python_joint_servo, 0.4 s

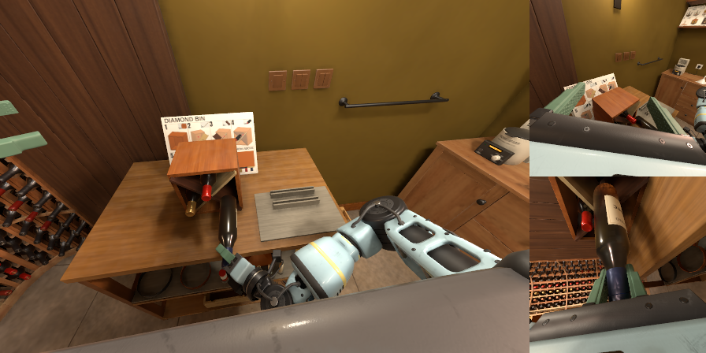R joints 72 18 -120 118 -36 -73 -1, 352 69 107, 76 61 -21, 0 -33 -94, 30. L joints 32 52 24 122 -83 65 -23, 437 343 484, 73 -68 -11, -69 -71 -18, 110. Torso joints 506. Base. Camera 111 -13 616, 72 -11 -68, -15 -99 0
right.servo_j([1.251, 0.316, -2.088, 2.059, -0.631, -1.268, -0.026])
right.gripper.move(0.030)
left.servo_j([0.553, 0.908, 0.415, 2.123, -1.454, 1.142, -0.405])
left.gripper.move(0.110)
torso.move(0.506)
base.move(0.000, 0.000, 0.000)

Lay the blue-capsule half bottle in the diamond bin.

right.servo_j([1.311, 0.327, -2.081, 1.966, -0.639, -1.157, 0.035])
right.gripper.move(0.000)
left.servo_j([0.552, 0.908, 0.417, 2.124, -1.454, 1.143, -0.404])
